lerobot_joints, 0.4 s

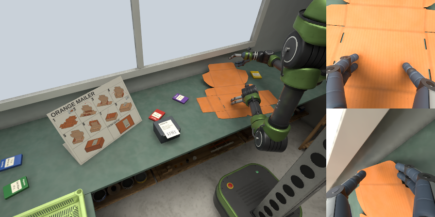R joints 11 20 69 87 -58 62, 749 -192 920, 72 33 -61, -20 -74 -64, 68, tips 0 -42 145, 12 41 146, -12 45 147. L joints -31 -15 108 34 -56 82, 432 -15 821, 58 -10 -81, -25 -97 -6, 100, tips 0 59 145, 12 -57 147, -12 -59 146. Torso joints 656. Base. Camera -246 877 1685, 66 -31 -68, -42 -91 0
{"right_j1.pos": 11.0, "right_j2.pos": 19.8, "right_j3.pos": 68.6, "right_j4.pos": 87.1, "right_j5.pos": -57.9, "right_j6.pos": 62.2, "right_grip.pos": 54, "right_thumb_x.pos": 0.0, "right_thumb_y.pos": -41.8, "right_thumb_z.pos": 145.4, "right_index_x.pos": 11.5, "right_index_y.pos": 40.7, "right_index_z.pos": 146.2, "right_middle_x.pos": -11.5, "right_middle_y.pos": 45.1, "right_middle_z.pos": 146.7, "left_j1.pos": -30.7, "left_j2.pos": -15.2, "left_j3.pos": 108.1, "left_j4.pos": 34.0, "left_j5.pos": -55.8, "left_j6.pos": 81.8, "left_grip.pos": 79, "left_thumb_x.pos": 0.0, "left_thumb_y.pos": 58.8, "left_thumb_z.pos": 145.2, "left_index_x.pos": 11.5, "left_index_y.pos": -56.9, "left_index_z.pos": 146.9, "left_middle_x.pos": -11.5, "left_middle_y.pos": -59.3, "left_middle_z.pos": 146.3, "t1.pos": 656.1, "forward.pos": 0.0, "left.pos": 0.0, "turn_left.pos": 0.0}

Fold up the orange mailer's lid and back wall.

{"right_j1.pos": 10.9, "right_j2.pos": 14.5, "right_j3.pos": 83.1, "right_j4.pos": 85.9, "right_j5.pos": -57.2, "right_j6.pos": 71.2, "right_grip.pos": 42, "right_thumb_x.pos": 0.0, "right_thumb_y.pos": -42.0, "right_thumb_z.pos": 145.4, "right_index_x.pos": 11.5, "right_index_y.pos": 41.5, "right_index_z.pos": 146.4, "right_middle_x.pos": -11.5, "right_middle_y.pos": 28.9, "right_middle_z.pos": 145.7, "left_j1.pos": -30.3, "left_j2.pos": -14.7, "left_j3.pos": 105.4, "left_j4.pos": 34.6, "left_j5.pos": -55.7, "left_j6.pos": 80.1, "left_grip.pos": 67, "left_thumb_x.pos": 0.0, "left_thumb_y.pos": 58.2, "left_thumb_z.pos": 145.7, "left_index_x.pos": 11.5, "left_index_y.pos": -57.3, "left_index_z.pos": 146.9, "left_middle_x.pos": -11.5, "left_middle_y.pos": -46.4, "left_middle_z.pos": 148.3, "t1.pos": 654.9, "forward.pos": 0.0, "left.pos": 0.0, "turn_left.pos": 0.0}
